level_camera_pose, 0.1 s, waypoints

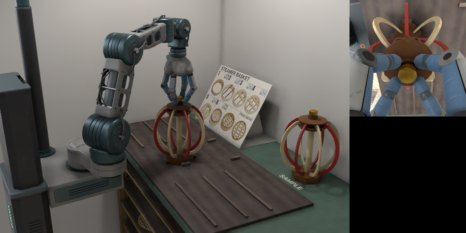R 8 480 1510, 0 100 -1, 91 0 -41, 35, tips 0 -27 157, 27 0 157, 0 27 157, -27 0 157. Base. Camera 753, -1 35 94, 100 2 0
R502620628500600499591500459035t500500500i500500500m500500500r500500500 B500500500

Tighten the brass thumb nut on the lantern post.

R502620628500600499597500526035t500501500
